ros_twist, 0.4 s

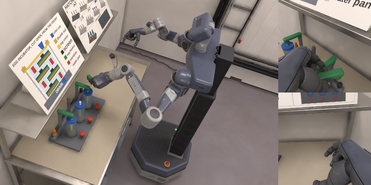R 472 -80 1113, 18 62 -77, 96 -27 1, 42, tips 15 7 125, 15 87 125, 6 43 74, -10 40 66, -22 39 59. L 568 313 1096, 57 -33 -75, -51 -86 -1, 9, tips 15 -29 124, 15 -61 126, 6 -44 66, -10 -40 59, -20 -39 54. Base. Camera 183 1396 2344, 6 -66 -75, -94 -28 17

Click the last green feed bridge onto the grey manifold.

right_twist: {linear: {x: 0.000, y: 0.000, z: 0.000}, angular: {x: 0.00, y: 0.00, z: 0.00}}
right_gripper: {position: 0.042}
right_thumb: {thumb_x: 0.000, thumb_y: 0.000, thumb_z: 0.000}
right_index: {index_x: 0.000, index_y: 0.000, index_z: 0.000}
right_middle: {middle_x: 0.000, middle_y: 0.000, middle_z: 0.000}
right_ring: {ring_x: 0.000, ring_y: 0.000, ring_z: 0.000}
right_little: {little_x: 0.000, little_y: 0.000, little_z: 0.000}
left_twist: {linear: {x: 0.062, y: 0.198, z: 0.010}, angular: {x: 0.00, y: 0.02, z: 0.72}}
left_gripper: {position: 0.000}
left_thumb: {thumb_x: 0.000, thumb_y: 0.000, thumb_z: 0.000}
left_index: {index_x: 0.000, index_y: 0.000, index_z: 0.000}
left_middle: {middle_x: 0.000, middle_y: 0.000, middle_z: 0.000}
left_ring: {ring_x: 0.000, ring_y: 0.000, ring_z: 0.000}
left_little: {little_x: 0.000, little_y: 0.000, little_z: 0.000}
cmd_vel: {linear: {x: 0.000, y: 0.000}, angular: {z: 0.000}}
